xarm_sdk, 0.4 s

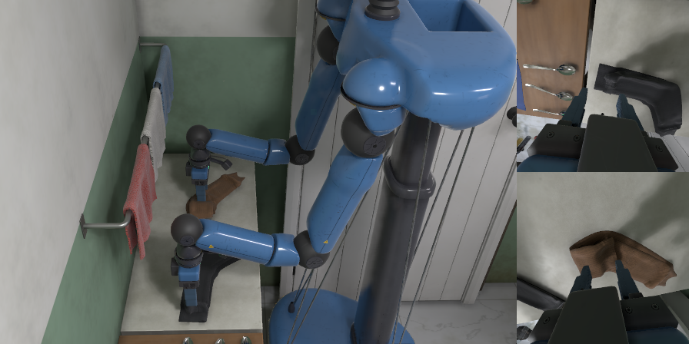R 474 -198 849, 0 -3 -100, -6 -100 4, 46. L 480 248 884, 0 0 -100, 0 -100 0, 55. Base. Camera 364 1187 2014, -4 -79 -62, -100 4 2
right.set_servo_cartesian([473.7, -197.7, 848.8, 178.0, 0.1, -3.7])
right.set_gripper_position(413)
left.set_servo_cartesian([479.5, 247.7, 884.5, 180.0, 0.1, -0.3])
left.set_gripper_position(498)
base.move(0.0, 0.0, 0.0)

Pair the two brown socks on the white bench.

right.set_servo_cartesian([476.9, -162.6, 848.6, 162.4, 0.4, -3.3])
right.set_gripper_position(485)
base.move(0.1, -0.1, 0.0)
